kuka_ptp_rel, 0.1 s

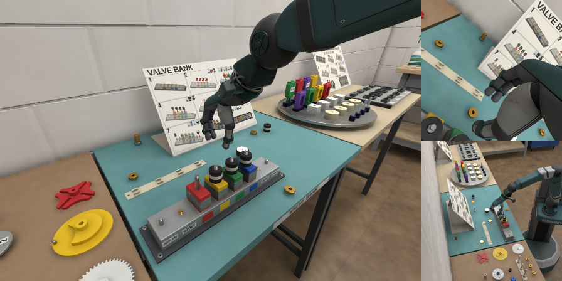R joints 64 3 108 32 3, 300 -458 141, 3 1 -100, 39 -92 0, 42, tips 15 18 124, 24 76 125, 7 75 125. Torso joints 472. Base. Camera 399 -56 360, -17 -86 -47, -98 21 -2

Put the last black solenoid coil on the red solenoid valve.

PTP_REL {A1 1.84, A2 2.45, A3 -3.21, A4 0.95, A5 -0.26}
GRIP(41.9)
